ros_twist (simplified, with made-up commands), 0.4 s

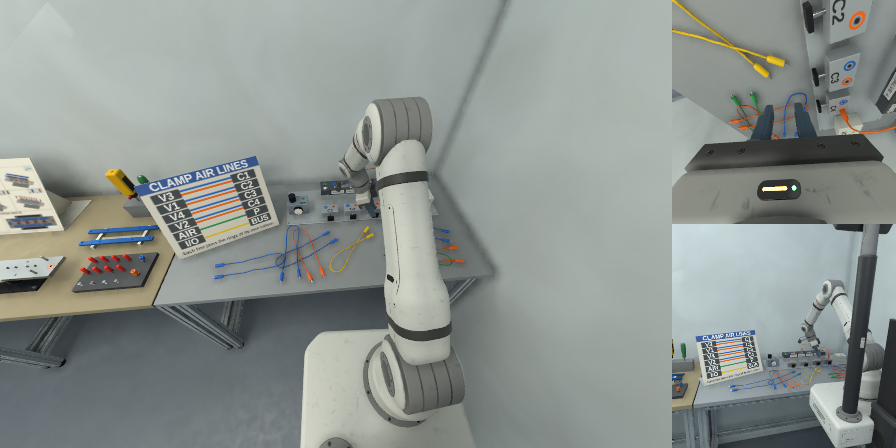R 609 -22 121, -6 -41 -91, 98 -18 2, 29. Base. Camera 1 147 755, 65 -3 -76, -4 -100 0

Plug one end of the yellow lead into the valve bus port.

twist: {linear: {x: -0.028, y: 0.041, z: -0.039}, angular: {x: -0.16, y: 0.03, z: 0.70}}
gripper: {position: 0.029}
cmd_vel: {linear: {x: 0.000, y: 0.000}, angular: {z: 0.000}}
